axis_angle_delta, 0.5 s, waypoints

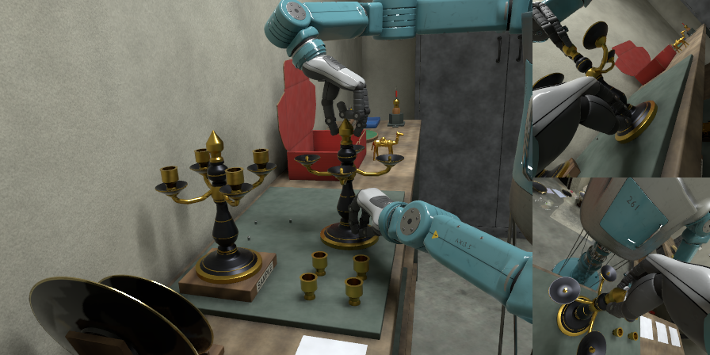R 435 -14 234, 0 0 -100, -96 28 0, 18, tips 15 24 125, 15 70 126, 7 44 74. L 404 20 48, 41 -49 -77, -49 59 -64, 0, tips 15 -41 124, 22 -51 125, 4 -49 125. Camera 288 810 408, 34 -89 -30, -94 -33 -8

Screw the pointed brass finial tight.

right position: 0.0 -0.2 0.0; rotation: -0.01 -0.03 -1.00 17.8; gripper: 0.0; thumb: 0.1 1.3 -0.3; index: 0.2 -1.4 -0.2; middle: 0.0 0.0 -0.2
left position: 0.0 0.0 0.0; thumb: 0.1 -0.3 -0.1; index: -0.1 0.2 -0.1; middle: 0.0 0.0 0.0
